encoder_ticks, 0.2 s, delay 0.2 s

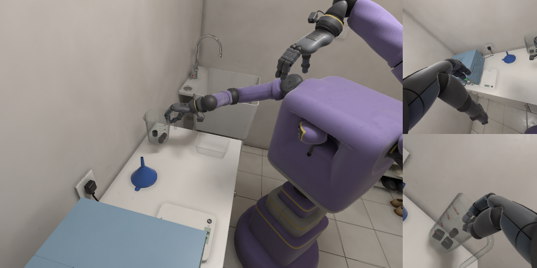R joints 48 53 -34 104 5 -80 65, 609 -454 191, 40 -28 -87, 70 -52 49, 0, tips 17 33 105, 26 47 106, 7 47 106. L joints 145 -2 -77 63 -84 106 -112, 411 -50 555, 0 0 -100, -100 0 0, 83, tips 17 11 104, 26 -92 107, 7 -92 107. Torso joints 345. Camera 965 315 775, -45 -65 -61, -85 52 8
2592,2649,1664,3230,2110,1138,2782,0,17,33,105,26,47,106,7,47,106,3700,2021,1169,2769,1092,3257,773,83,17,11,104,26,-92,107,7,-92,107,345

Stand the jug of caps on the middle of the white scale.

2633,2624,1642,3327,2177,1136,2713,0,20,59,92,26,28,95,7,36,101,3699,2021,1168,2771,1092,3257,774,83,17,11,104,26,-92,107,7,-92,107,346
